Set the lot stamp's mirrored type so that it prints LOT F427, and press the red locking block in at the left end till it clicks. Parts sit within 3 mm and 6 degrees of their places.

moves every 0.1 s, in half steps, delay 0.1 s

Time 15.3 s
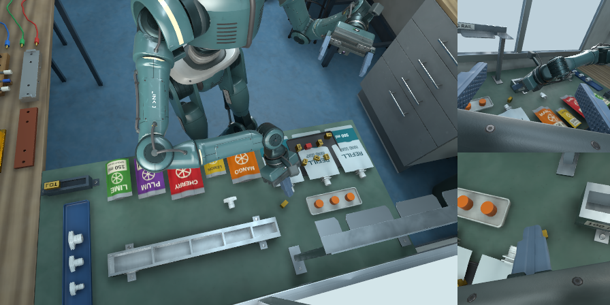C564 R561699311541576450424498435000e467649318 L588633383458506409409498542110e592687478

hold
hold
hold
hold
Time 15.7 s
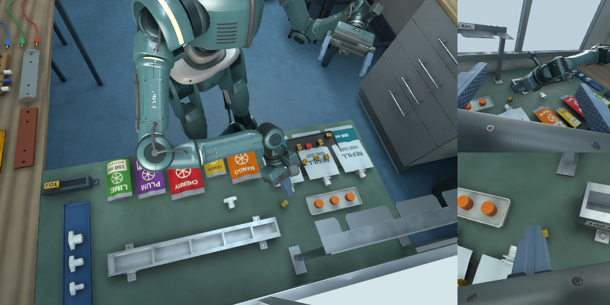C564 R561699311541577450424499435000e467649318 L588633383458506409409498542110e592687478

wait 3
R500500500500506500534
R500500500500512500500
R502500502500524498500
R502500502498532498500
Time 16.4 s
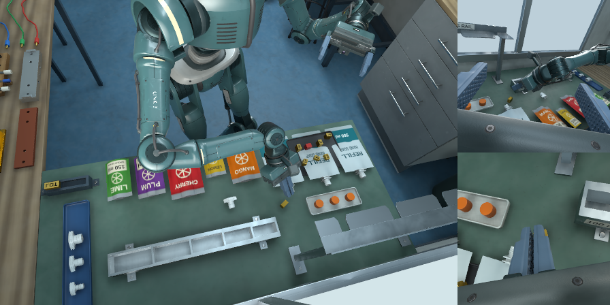C564 R561700310539577449421499438008e468649318 L588633383458506409409498542110e592687478

R504500502498538500500
R506500502500538500500
R506500502500538500500e556494508
R506500504498538500500e560476504
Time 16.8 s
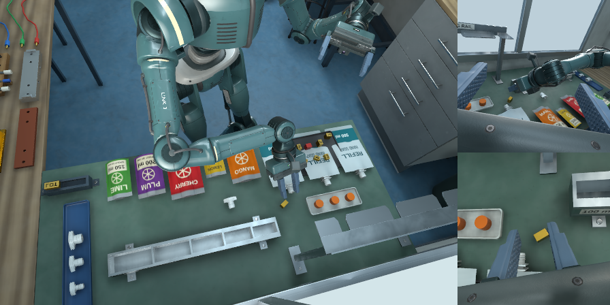C564 R562699311525576440408499460034e477652321 L588633383458506409409498542110e592687478

R508498504498538500500e562468504
R508500504498538500500e562468508
R508498502498538500500e562468512
R508498504498538500500e558468514
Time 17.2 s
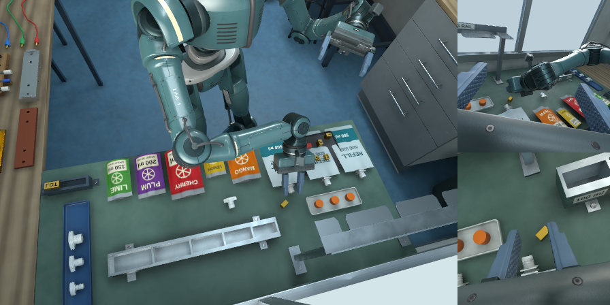C564 R563699311508575434401498487034e490647322 L588633383458506409409498542110e592687478

R506500504500538500500e560468518
R506500504500538500500e556468520
R508498504498538500500e554470524
R508500504498538500500e552482528
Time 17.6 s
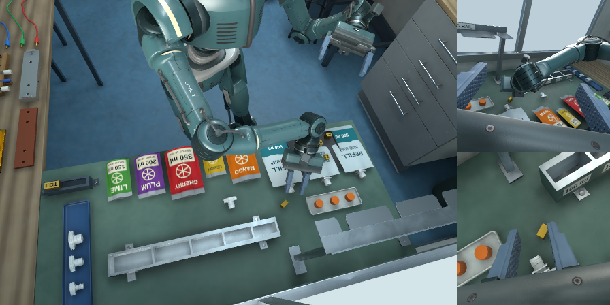C564 R565699311489574433401498515034e502640325 L588633383458506409409498542110e592687478

R508500502498538500500
R506500502500538500500
R504504502500538500500
R504510502500538500500
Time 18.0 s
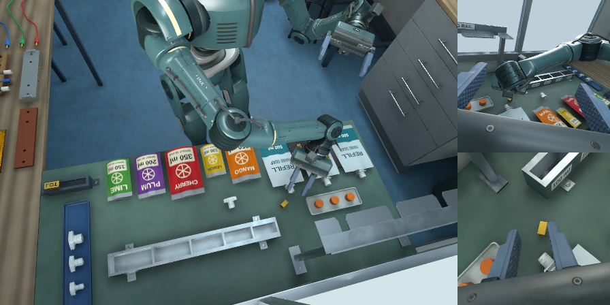C564 R566699311471572438409499542034e512639332 L588633383458506409409498542110e592687478

R504524502500538500500
R502538500498536500500
R500546500498528500500
R500546500500518500500
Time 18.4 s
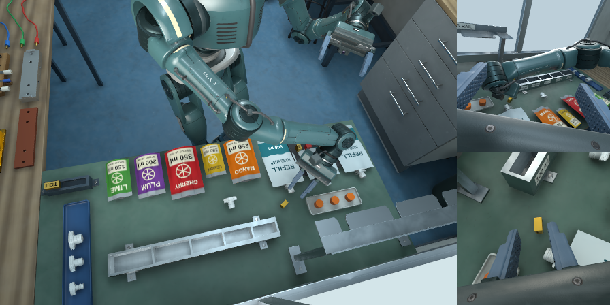C564 R567703311455572447424500565034e520642341 L588633383458506409409498542110e592687478

R500534500
R502518498
hold
R500502500
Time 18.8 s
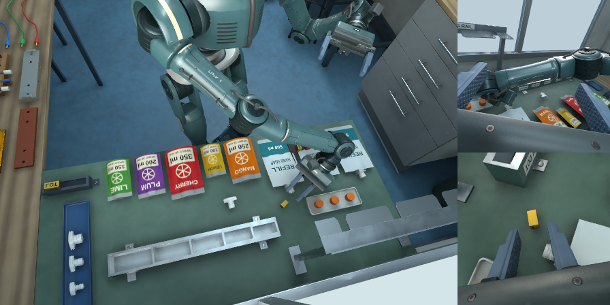C564 R567710311451572451430500571034e524646348 L588633383458506409409498542110e592687478

hold
hold
R498504496
R494508492
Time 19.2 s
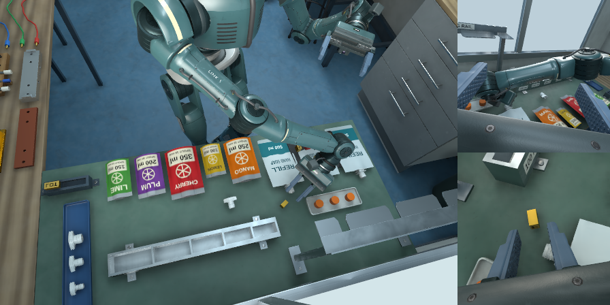C564 R567710311451572451429500571034e524646348 L588633383458506409409498542110e592687478

R488516488
R484522484
R482524484498502500500
R482524484498502500466
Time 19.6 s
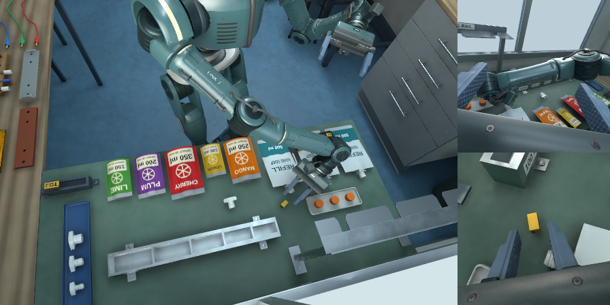C564 R565713309451572451429500571034e523648346 L588633383458506409409498542110e592687478

R488520486
R492512490
hold
R498504498
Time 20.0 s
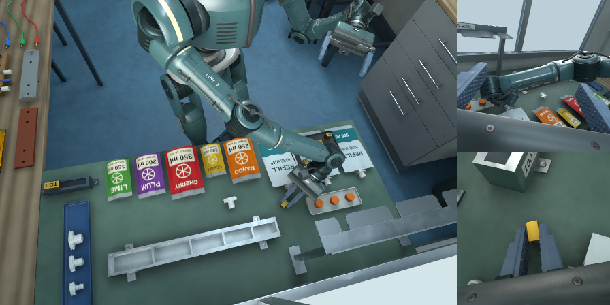C564 R562717306450571450430501571014e521650346 L588633383458506409409498542110e592687478

hold
hold
R498496500502502498500
R496486498506504494500
R488462496512508486500
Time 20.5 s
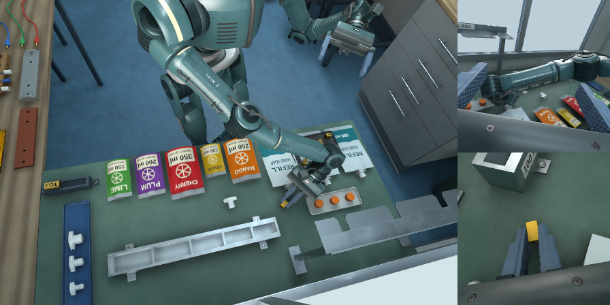C564 R562717306451572451430501572013e521649345 L588633383458506409409498542110e592687478

R476444494518514480500
R460444492522518476500
R446454490522520474500
R430472488520520472500
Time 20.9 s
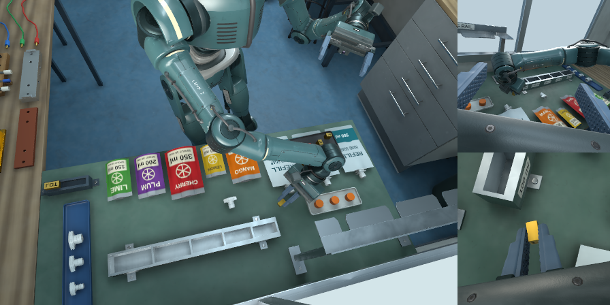C564 R556707305458584467438501579013e509644331 L588633383458506409409498542110e592687478

R420488485520520472500
R412498485520520472500
R412498485518520470500
R412498487516520470500
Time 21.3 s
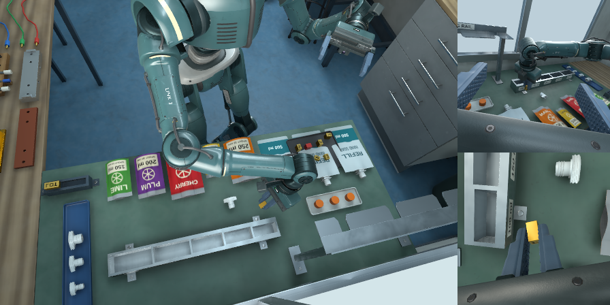C564 R539705303473595485450500587013e483644319 L588633383458506409409498542110e592687478

R412498487516520470500
R410500487514518468500
R410502485512518468500
R412502487512518468500
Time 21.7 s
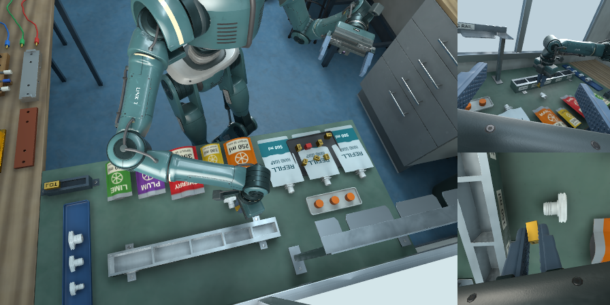C564 R520705301495600497463500593013e454644317 L588633383458506409409498542110e592687478

R412500487512520468500
R410500487510520466500
R410502487508520466500
R412504489506518466500
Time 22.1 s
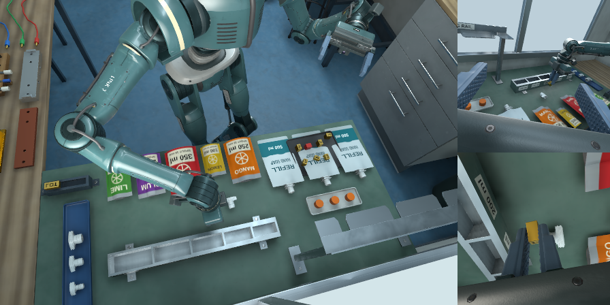C564 R501705298519598504477500597013e427638324 L588633383458506409409498542110e592687478

R418502489506518466500
R428502491504518466500
R440502492504520466500
R456506494502520468500
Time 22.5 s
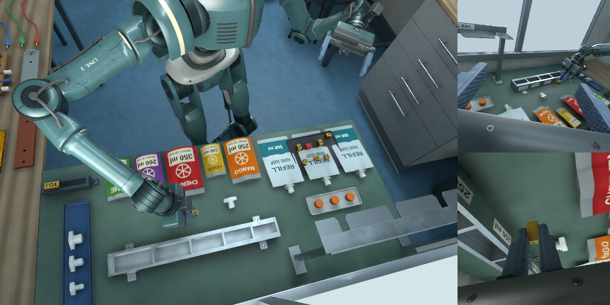C564 R485705297543590504491500600013e410626336 L588633383458506409409498542110e592687478

R470510496502518470500
R484526498500512480500
R494540498500506490500
R502548500
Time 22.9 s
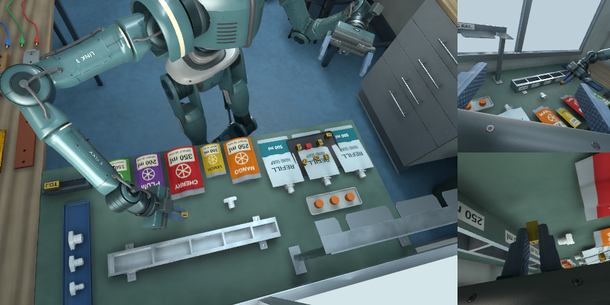C564 R479709296558581498503501600013e405620340 L588633383458506409409498542110e592687478

R502548500
R500534502
R500520502
hold
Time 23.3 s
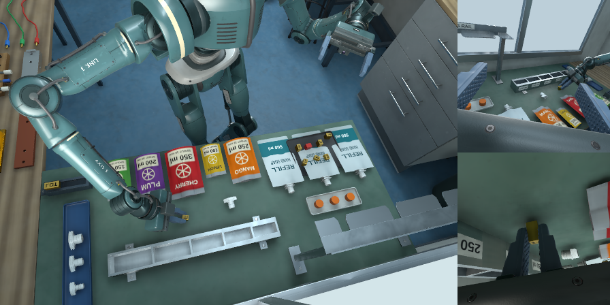C564 R479717296559581498503500600013e407625338 L588633383458506409409498542110e592687478

R500506500500500500500
hold
hold
R500506500500500502519
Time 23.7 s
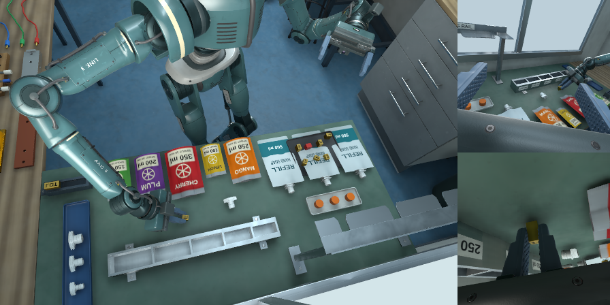C564 R479717296559581498503501600013e407625338 L588633383458506409409498542110e592687478

hold
hold
hold
hold
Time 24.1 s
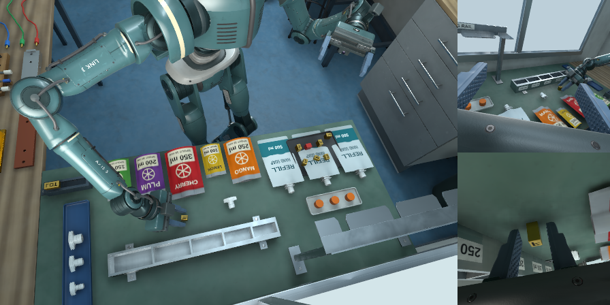C564 R479718296559581498503501600032e407625338 L588633383458506409409498542110e592687478

hold
R500496500
R500484500
R500470500500498502500
R500460502500490508500
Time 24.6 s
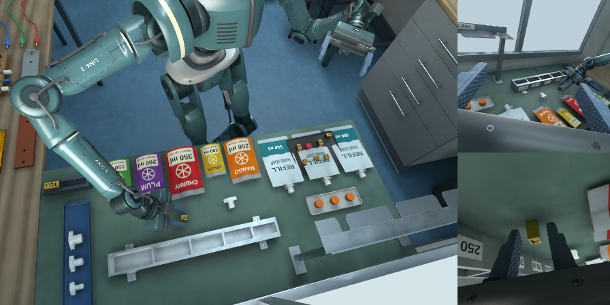C564 R479717296559581498503501600032e407624338 L588633383458506409409498542110e592687478

R500456502500482514500
R502468500500476520500
R500484500498474524500
R500496502496472524500
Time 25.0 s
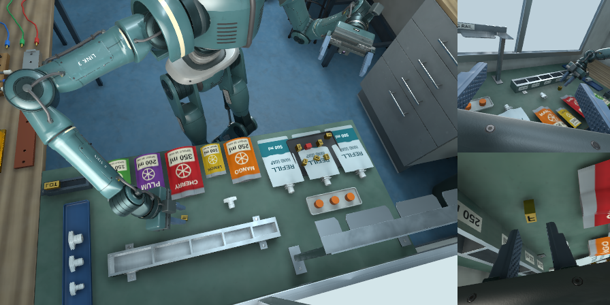C564 R479709296551586504491500600032e407622339 L588633383458506409409498542110e592687478

R500498502494470524500
R500500502494470524500
R500500502492472524500
R500502504492472524500
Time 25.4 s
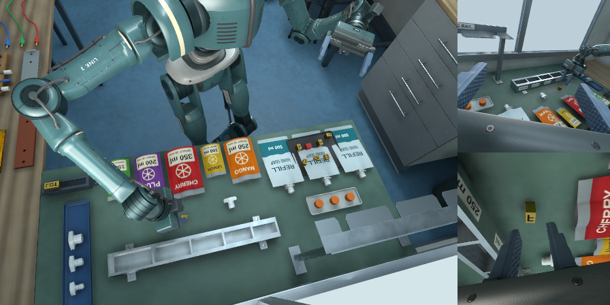C564 R479708296534594510470500595032e410626336 L588633383458506409409498542110e592687478

R502500504490470522500
R500500504488470522500
R500502506488470522500
R500500504486470520500
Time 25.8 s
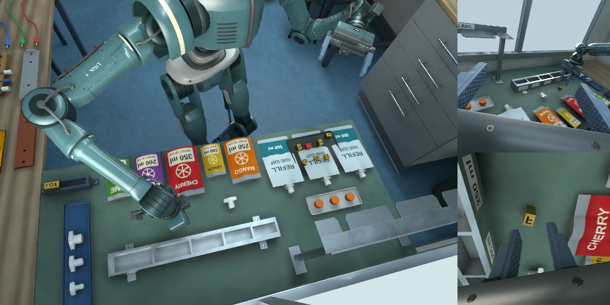C564 R479708297516598509450500587032e413630333 L588633383458506409409498542110e592687478

R500500504486472520500e514504488
R500500504484472520500
R502500504484472518500
R500502504482472518500
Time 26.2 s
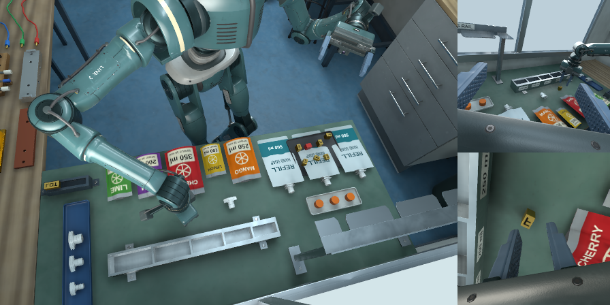C564 R479708298500600500433500574032e416631331 L588633383458506409409498542110e592687478

R498502504482470516500
R500500504482470516500
R500500504480472514500
R500500504478472512500
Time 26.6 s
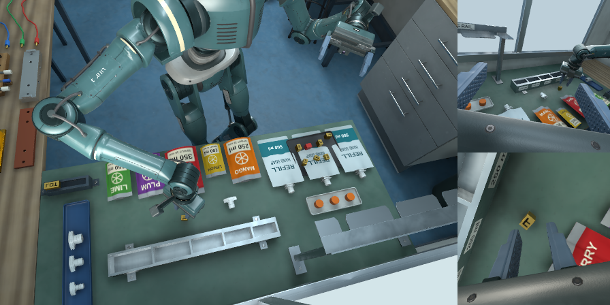C564 R479708299490599486418500558032e417633330 L588633383458506409409498542110e592687478

R498502504478472512500
R500502504478470512500
R502500504478470510500
R500500504476472508500
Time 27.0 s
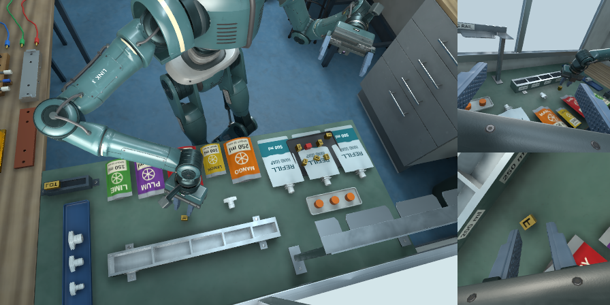C564 R480708300487594468408500539032e417634330 L588633383458506409409498542110e592687478

R498502502476472508500
R500502502476472506500
R500504502476472506500
R500508500478474504500
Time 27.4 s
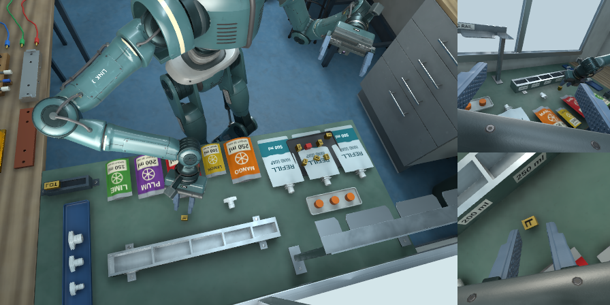C564 R480709300491587451402500518032e416634331 L588633383458506409409498542110e592687478

R500512500482478502500
R500512500488486500500
R500508500
R500504500498498500500
